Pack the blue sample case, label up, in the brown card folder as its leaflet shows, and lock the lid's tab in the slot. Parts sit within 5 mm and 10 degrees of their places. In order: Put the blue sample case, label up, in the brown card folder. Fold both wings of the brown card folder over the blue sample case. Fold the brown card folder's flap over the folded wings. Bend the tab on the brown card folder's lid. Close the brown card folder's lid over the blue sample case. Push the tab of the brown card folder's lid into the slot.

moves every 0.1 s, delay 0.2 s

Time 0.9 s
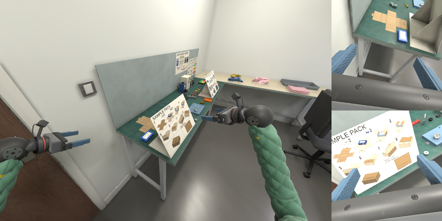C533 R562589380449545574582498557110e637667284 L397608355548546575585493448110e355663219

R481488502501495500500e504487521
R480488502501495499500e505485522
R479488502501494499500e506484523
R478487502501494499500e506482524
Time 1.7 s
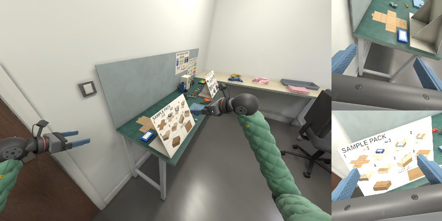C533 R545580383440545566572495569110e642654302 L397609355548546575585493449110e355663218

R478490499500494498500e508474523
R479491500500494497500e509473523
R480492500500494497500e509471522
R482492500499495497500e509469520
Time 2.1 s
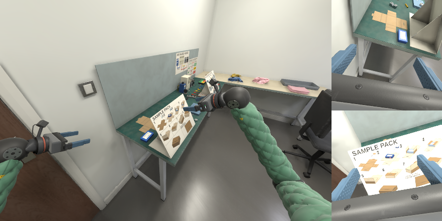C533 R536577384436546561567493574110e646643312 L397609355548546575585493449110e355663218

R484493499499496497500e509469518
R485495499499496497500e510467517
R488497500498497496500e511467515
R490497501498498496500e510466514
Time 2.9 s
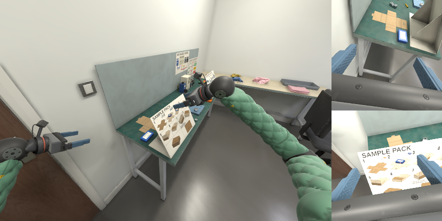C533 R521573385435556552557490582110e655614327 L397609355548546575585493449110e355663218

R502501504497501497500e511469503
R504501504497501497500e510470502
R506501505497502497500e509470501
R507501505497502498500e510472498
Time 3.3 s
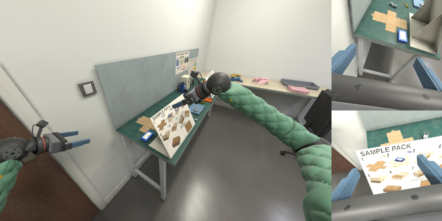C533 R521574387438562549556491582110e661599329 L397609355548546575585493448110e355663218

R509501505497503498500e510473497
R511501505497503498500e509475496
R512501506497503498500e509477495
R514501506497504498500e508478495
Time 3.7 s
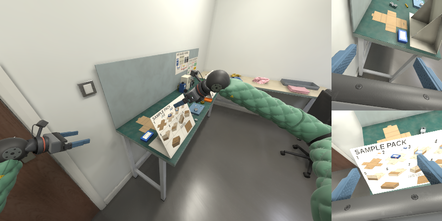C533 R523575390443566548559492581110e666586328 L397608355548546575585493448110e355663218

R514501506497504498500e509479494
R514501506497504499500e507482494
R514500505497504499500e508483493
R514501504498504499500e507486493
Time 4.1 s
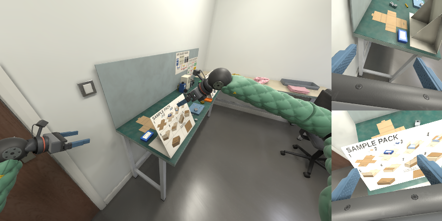C533 R529576393447570548563494578110e670576324 L397608355548546575585493448110e354663218

R514500505498504500500e506488493
R513500504498504500500e505489494
R513500504498503500500e503490495
R511499503498503500500e503491496
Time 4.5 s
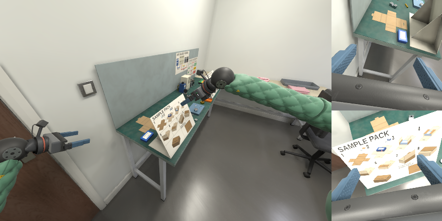C533 R535577395451572548567496574110e674569320 L397608355548546575585493448110e354663218

R510499502498503500500e502492497
R510499502499503500500e503495496
R508500501499502500500e502494497
R506499501499502500500
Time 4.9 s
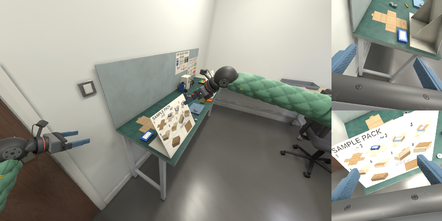C533 R540577397453574548571499571110e676564317 L397608355548546575585493448110e354663218

R505499501
R504499500
R502498499500501500500
hold
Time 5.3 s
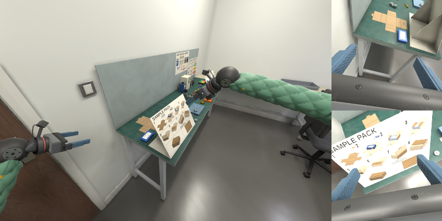C533 R543578399454574549573500569110e678563315 L397609355548546575585494448110e355663218

hold
hold
R500499499
hold
R500498498
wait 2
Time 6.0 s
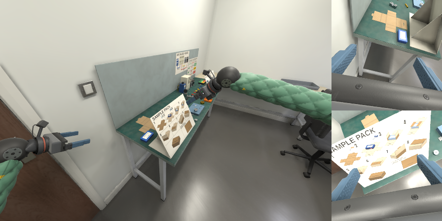C533 R544578399455574549573500568110e678563315 L397609355548546575585493448110e355663218

hold
B500499501
B501496503
B502491507
B504486511
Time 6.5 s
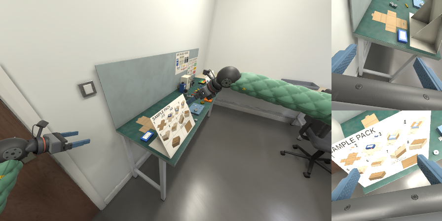C533 R544578398455574549573500568110e678563315 L397609355548546575585493448110e355663218

B505481515
B507475519
B508470523
B509466526
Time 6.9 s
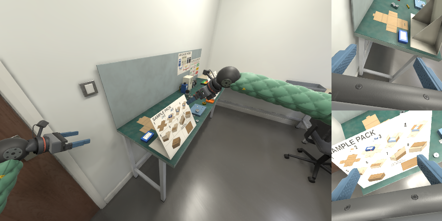C533 R544578399455574549573500568110e678563315 L397609355549546575585493448110e355663218

B510463529
B512457533
B513454536
B514451538
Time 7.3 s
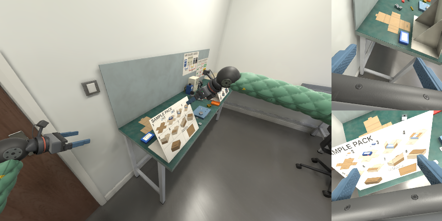C533 R544578399455574549573500568110e678563315 L397609355548546575585493448110e355663218

B516446542
B517444544
B517441546
B518438548
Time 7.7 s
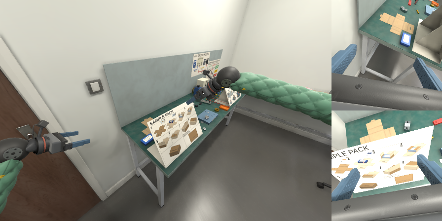C533 R544578399455574549573500568110e678563315 L397609355549546575585493448110e355663218

B518437549
B519437549
B519435550
B519435550
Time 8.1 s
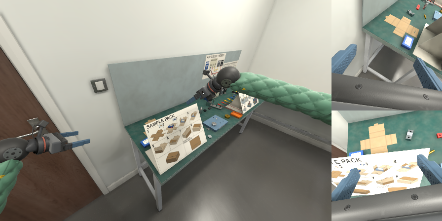C533 R544578399455574549573500568110e678563315 L397609355548546575585493448110e354663218

B520435552
B520435551
B519435550
B519436550
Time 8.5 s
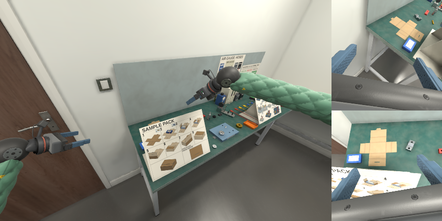C533 R543578399455574549573500568110e679563320 L397609355548546575585494448110e358663217

B519438549
B518440547
B517441546
B516445543
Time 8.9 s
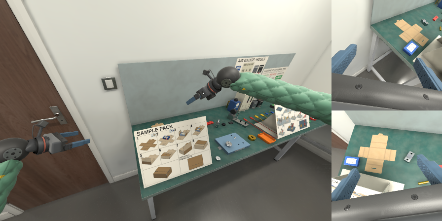C533 R543578399455574549573500568110e677563315 L397609355548546575585494448110e354663218

B515447541
B514452537
B513455535
B512458533
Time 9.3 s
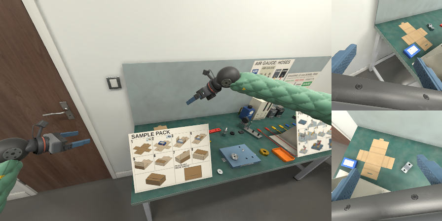C533 R543578398455574549573500568110e677563314 L397609355548546575585494448110e354663218

B510462530
B509467526
B508471522
B506476518
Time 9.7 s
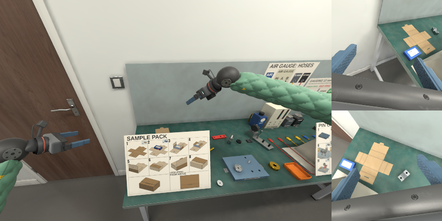C533 R543578398455574549573500568110e677563314 L396609355548546575585493449110e354663217

B505481515
B504487510
B502492506
hold
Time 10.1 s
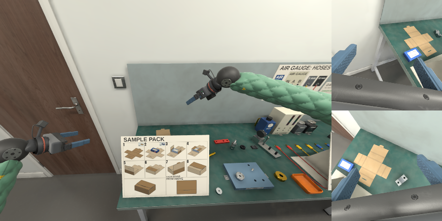C533 R543578398455574549573500568110e677563314 L396609355548546575585494449110e354663217

hold
hold
hold
hold
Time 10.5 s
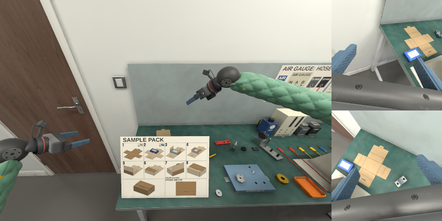C533 R543578398455574549573500568110e678563314 L397609355548546575585493449110e354663217

R499506500498502499460 L506503501500503501478
R497514500495505497460 L513507503499507502500
R495526500491509495460 L523514507498513504500
R493536501487513493460 L532520510498518506500
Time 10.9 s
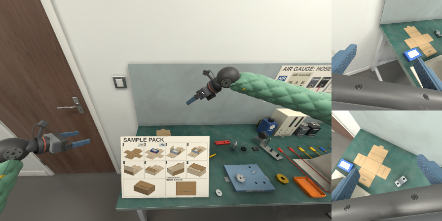C533 R543579399456575549574500567110e677563315 L398609355549546574585494447110e354663218

R491547502484517491460 L539524512498522507500e492492534
R490552502482519490460e468509540 L542526513497524508500e495493542
R491555500481519489460e466511540 L543527513497525508500e498494547
R492554499481519489472e465514537 L543526512497526508500e502495550
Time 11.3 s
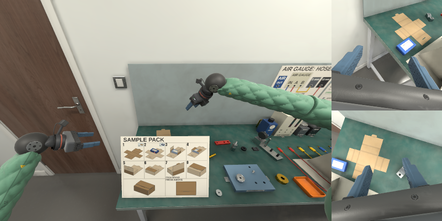C533 R541594400472587541585503552048e670566326 L411618360562553558569498428088e351660227

R494554497482518490500e466517533 L543526511497525508500e507497552
R495553497483517490500 L542526510497524508500e512498553
R496554497487513492500 L542528509497524508500e517500551
R497552498492508495500 L540529509498522507500e520502546
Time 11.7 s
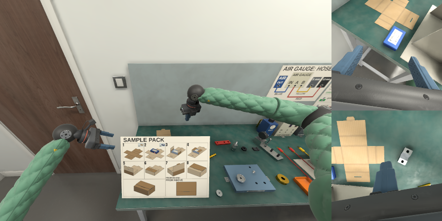C533 R538619399495598519597500526000e657571340 L430630365572563530538501408088e351658246

R499545498495506497500 L537529507499513504500e522507531
R500538498496505498500 L534527505e522513516
R500524498498503499500 L524519502500500501500e518511507
R500514498499501499500 L515513500
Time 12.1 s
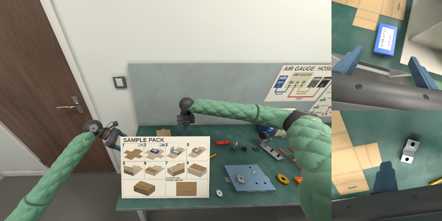C533 R536642398505600504599494511000e649580345 L447643369571570507509500400088e359659263

R499505498
R499501499 L501501499
hold
hold
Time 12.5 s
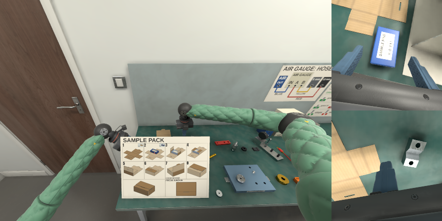C533 R536650398507600501599493509000e647583346 L454650370570571506509500400088e363663264

hold
hold
L499498499
L499497498
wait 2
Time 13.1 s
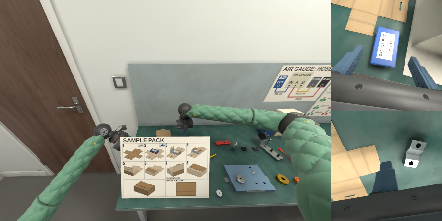C533 R536650398507600501599493509000e647583346 L454650370570571506509500400088e363663264

hold
Le495495504
Le482483506
Le473474507
Le472471507
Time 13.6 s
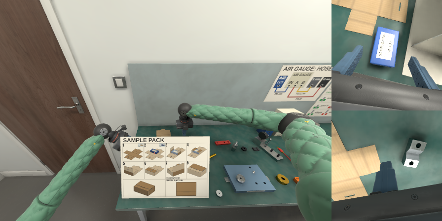C533 R536650398507600501599493509000e647583346 L454650370570571506509500400088e362662264

Le474471508
R500498499 Le475470509
Le478471509
Le480470509
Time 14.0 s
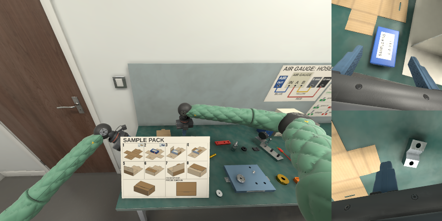C533 R536650398507600501599493509000e647583346 L454650370570571506509500400088e350649266

Le482471509
Le487478508
hold
hold
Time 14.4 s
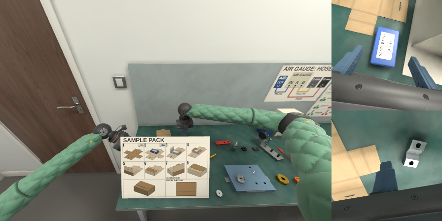C533 R536650398507600501599493509000e647583346 L454650370570571506509500400088e340636269

hold
L506504500
L512510501
L517516501501500499500
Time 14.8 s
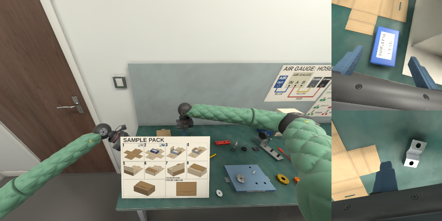C533 R536650398507600501599493509000e647583346 L454650370570571506509500400088e338633269

L520518502
L519516501
L516513501
L513511500
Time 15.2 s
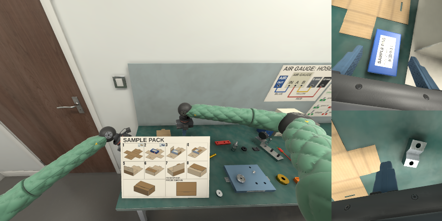C533 R536650398507600501599493509000e647583346 L461656371571570507509500400088e342638271

L510509500
L505504499
hold
hold
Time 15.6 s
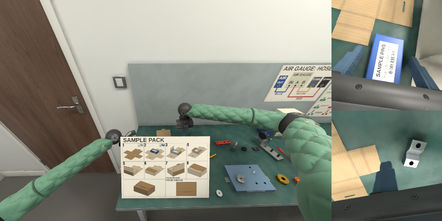C533 R536650398507600501599493509000e647583346 L467662371571570507509500400088e346641273

L500499500500500500460
L500499500500500500460
L500499499500500500460
L499498499500500500460
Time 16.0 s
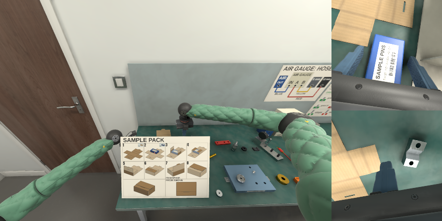C533 R536650398507600501599493509000e647583346 L467662371571570507509500400074e346642273

L499498499500500500490
L500497499500500500490
L500495499500500500490
L500490499
L500484499
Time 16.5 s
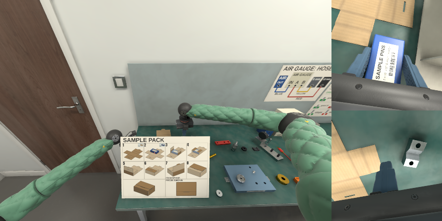C533 R536650398507600501599493509000e647583346 L467662371571570507509500400059e346642273

L500475499
L500470499
L499471499
L499477498
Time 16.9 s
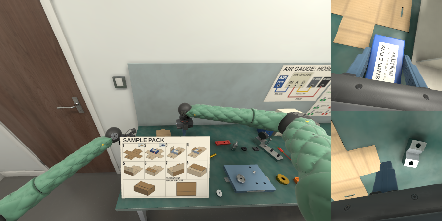C533 R536650398507600501599493509000e647583346 L467656371571570507509500400059e346640275

L500485499
hold
L500498499
hold
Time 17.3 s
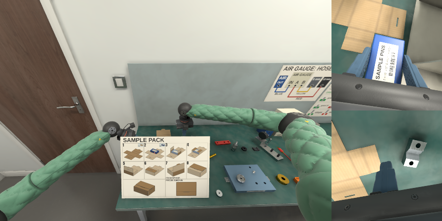C533 R536650398507600501599493509000e647583346 L467647371571570507509500400059e345637277

L500498500
L505499504
L511500509
L520501517
L527502523
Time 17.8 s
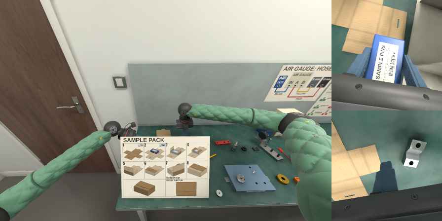C533 R536650398507600501599493509000e647583346 L469647373571570507509500400059e346637279

L533502527
L535502530
L531502527501500501500
L525501521
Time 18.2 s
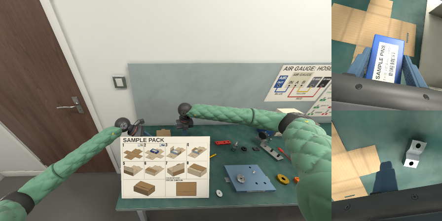C533 R536650398507600501599493509000e647583346 L481648384571570506509500400059e355640289

L517499514
L509499507500500500500
L502498503
hold
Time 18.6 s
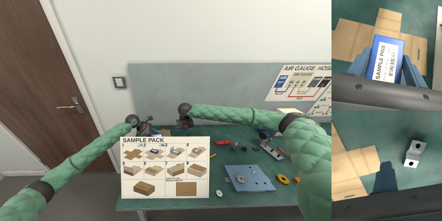C533 R536650398507600501599493509000e647583345 L490649392570571507509500400059e366641300

hold
hold
L508504499
L517511500500500499500
L523516501
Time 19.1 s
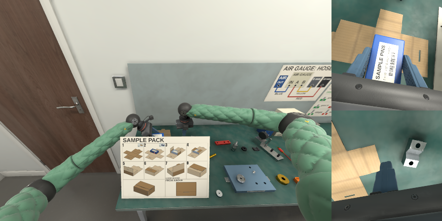C533 R536650398507600501599493509000e647583346 L491649393570571506509500400059e367641301

L523518501
L519516500
L511512500
L506510500
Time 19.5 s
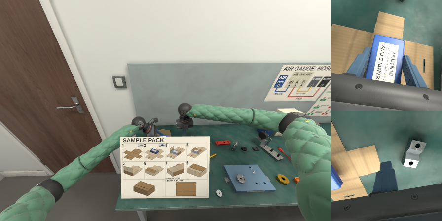C533 R536650398507600501599493509000e647583345 L500656393571570506509500400059e373645303

L504508499500500500519
L501504499
hold
L499499499
